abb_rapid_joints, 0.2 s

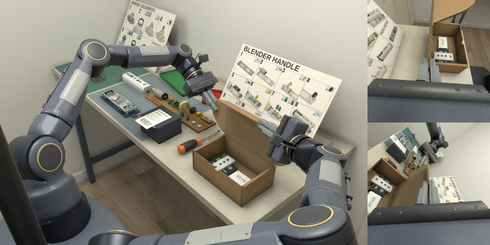R joints 40 52 51 85 34 49 10, 581 -83 242, 23 97 -12, 49 -1 87, 2. L joints 23 57 31 52 9 77 83, 630 154 166, 1 -82 -58, -100 -1 -1, 3. Torso joints 528. Base. Camera -49 -554 766, 50 66 -56, 78 -62 -3
T_ROB_R: MoveAbsJ [40.4,52.0,51.5,85.4,33.7,49.1,10.1], vmax, fine, tool0;
T_ROB_R: g_MoveTo 2.3;
T_ROB_L: MoveAbsJ [23.3,57.5,31.5,51.8,8.7,77.2,83.1], vmax, fine, tool0;
T_ROB_L: g_MoveTo 2.6;
Set_torso [528.3];
Set_base [0.0,0.0,0.0];

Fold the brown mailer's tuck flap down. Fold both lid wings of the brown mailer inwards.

T_ROB_R: MoveAbsJ [43.6,55.3,55.0,87.6,32.6,46.4,-1.7], vmax, fine, tool0;
T_ROB_R: g_MoveTo 3.1;
T_ROB_L: MoveAbsJ [23.2,57.6,31.5,51.6,8.7,77.5,83.3], vmax, fine, tool0;
T_ROB_L: g_MoveTo 3.2;
